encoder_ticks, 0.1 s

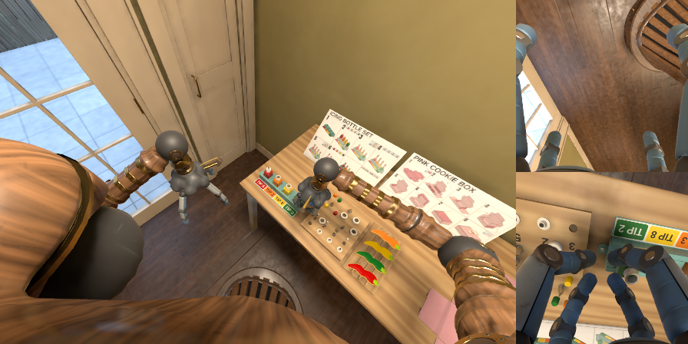R joints 48 52 -104 116 50 -95 45, 516 -89 133, 1 1 -100, 90 44 2, 28, tips 0 -24 179, 24 0 179, 0 24 179, -24 0 179. L joints -82 -52 77 147 58 -115 136, 365 340 268, 0 0 -100, 0 -100 0, 195, tips 0 110 179, 110 0 179, 0 -110 179, -110 0 179. Torso joints 522. Base. Camera 103 22 935, 53 16 -83, 29 -96 0
2594,2645,869,3372,2618,967,2557,28,0,-24,179,24,0,179,0,24,179,-24,0,179,1121,1459,2929,3720,2710,738,3591,195,0,110,179,110,0,179,0,-110,179,-110,0,179,522,0,0,2048

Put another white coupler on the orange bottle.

2675,2655,795,3403,2604,994,2515,29,0,-25,179,24,0,179,0,24,180,-24,0,179,1119,1459,2931,3720,2710,736,3592,195,0,110,179,110,0,179,0,-110,179,-110,0,179,522,0,0,2048
